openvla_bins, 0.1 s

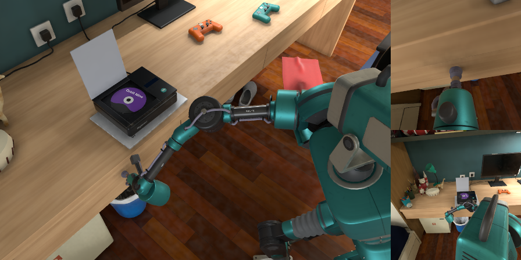R -242 145 1087, -68 -23 70, 67 -58 47, 40. Camera 1026, 2 -61 -79

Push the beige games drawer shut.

127 127 129 129 128 128 255
